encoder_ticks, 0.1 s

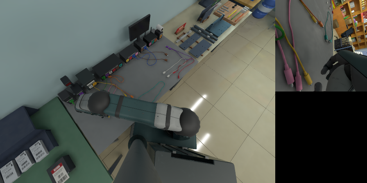R joints -87 77 69 77 144, 78 436 35, -37 -17 -91, 42 -91 0, 13, tips 17 28 106, 18 67 108, 6 43 75. Torso joints 778. Base. Head 9 69. Camera -5 182 903, 36 5 -93, 15 -99 0
1063,2919,2836,2928,3682,13,17,28,106,18,67,108,6,43,75,778,0,0,2048,2145,2830

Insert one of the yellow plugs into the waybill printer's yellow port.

1066,2937,2814,2940,3669,13,17,27,106,18,67,107,7,43,75,778,0,0,2048,2145,2830
